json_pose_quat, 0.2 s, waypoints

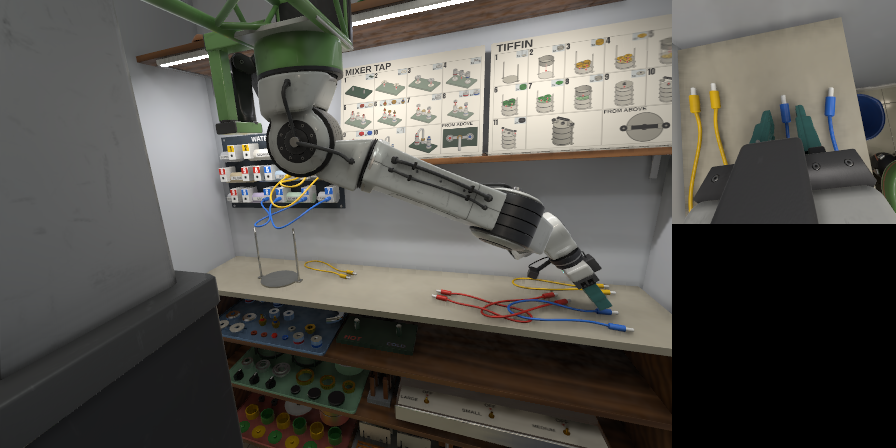R 709 -600 40, 0 -59 -81, -100 0 1, 33. Base. Camera -169 -232 476, 90 34 -26, 34 -94 -7
{"arm": {"position": [0.709, -0.600, 0.040], "rotation": [0.222, 0.675, -0.670, 0.217], "gripper": 0.033}, "base": [0.000, 0.000, 0.000]}

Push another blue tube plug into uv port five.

{"arm": {"position": [0.709, -0.602, 0.023], "rotation": [0.223, 0.672, -0.673, 0.216]}}
